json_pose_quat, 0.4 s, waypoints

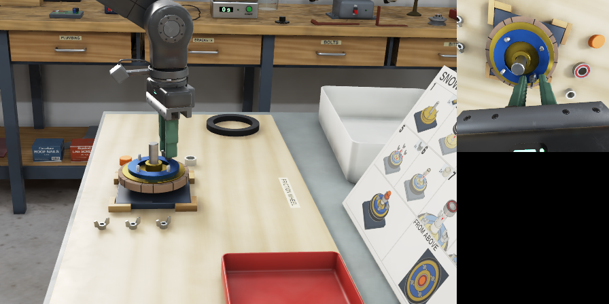R 555 27 90, 0 0 -100, -35 93 0, 20. Base. Camera 581 -1016 500, 7 93 -37, 100 -7 4
{"arm": {"position": [0.555, 0.027, 0.090], "rotation": [0.000, 0.180, -0.984, 0.002], "gripper": 0.020}, "base": [0.000, 0.000, 0.000]}

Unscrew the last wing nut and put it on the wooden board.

{"arm": {"position": [0.555, 0.026, 0.082], "gripper": 0.000}}
